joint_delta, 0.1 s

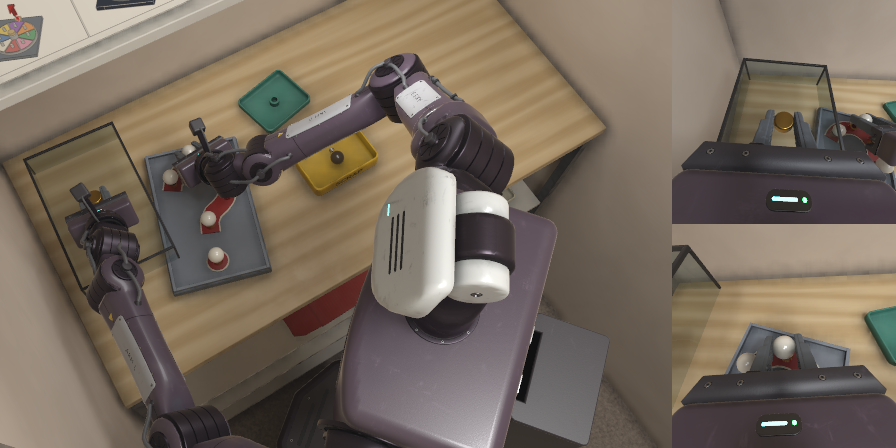R joints 32 47 -71 80 6 -55 -84, 589 -344 77, 65 -39 -66, -53 -84 -3, 29. L joints 46 -1 -58 50 -17 -21 -139, 674 -152 175, 60 -55 -58, -67 -74 0, 27. Torso joints 902. Base. Camera 114 255 1406, 9 -38 -92, -94 -34 4

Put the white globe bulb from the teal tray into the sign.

R501485490473511514499496 L499502500504501499500473 B500500500
